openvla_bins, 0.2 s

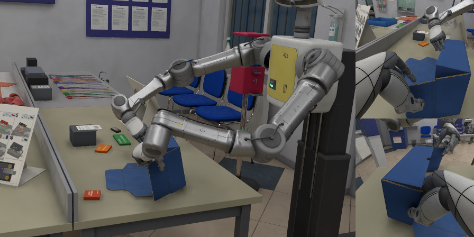R -98 116 1827, 56 77 30, 19 24 -95, 0, tips 17 40 133, 18 60 135, 7 49 66, -12 47 59. L -81 161 1532, 30 64 71, 80 24 -55, 26, tips 14 -21 134, 16 -81 135, 7 -45 74, -11 -43 71. Base. Camera 667, 5 -97 -25

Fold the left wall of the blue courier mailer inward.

128 128 128 128 128 128 0 128 128 128 128 128 128 128 128 128 128 127 128 128 128 128 128 128 128 67 128 128 128 128 128 128 128 127 129 128 128 128 128 128 128
